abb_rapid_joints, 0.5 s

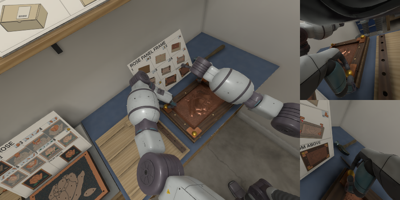R joints 39 3 -21 80 -28 -104 80, 749 -191 846, 1 -5 -100, 34 -94 5, 10, tips 24 36 132, 26 79 135, 9 55 79. L joints 64 20 -53 52 88 -100 -108, 711 133 844, -4 -3 -100, 67 74 -5, 12, tips 26 -35 133, 26 -79 135, 9 -55 79. Torso joints 557. Base. Camera 341 328 1607, 52 -16 -84, -52 -84 -16
T_ROB_R: MoveAbsJ [39.2,3.3,-21.0,79.9,-27.7,-103.6,80.0], vmax, fine, tool0;
T_ROB_R: g_MoveTo 10.4;
T_ROB_R: Set_thumb [24.0,36.4,132.0];
T_ROB_R: Set_index [26.1,79.4,134.9];
T_ROB_R: Set_middle [8.6,55.1,78.7];
T_ROB_L: MoveAbsJ [63.5,20.3,-52.7,52.5,87.6,-99.6,-108.1], vmax, fine, tool0;
T_ROB_L: g_MoveTo 11.6;
T_ROB_L: Set_thumb [26.3,-35.2,133.2];
T_ROB_L: Set_index [26.4,-79.3,134.7];
T_ROB_L: Set_middle [9.0,-55.1,78.9];
Set_torso [557.0];
Set_base [0.0,0.0,0.0];

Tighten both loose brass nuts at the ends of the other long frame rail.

T_ROB_R: MoveAbsJ [33.7,21.2,-26.1,93.4,6.2,-73.5,36.7], vmax, fine, tool0;
T_ROB_R: g_MoveTo 15.1;
T_ROB_R: Set_thumb [23.6,33.9,132.0];
T_ROB_R: Set_index [25.1,82.5,134.9];
T_ROB_R: Set_middle [8.6,54.6,82.7];
T_ROB_L: MoveAbsJ [47.6,32.1,-41.7,80.4,75.6,-66.3,-49.7], vmax, fine, tool0;
T_ROB_L: g_MoveTo 14.1;
T_ROB_L: Set_thumb [25.8,-33.7,132.6];
T_ROB_L: Set_index [26.5,-81.0,134.9];
T_ROB_L: Set_middle [9.0,-54.6,82.9];
Set_base [0.2,0.1,0.0];
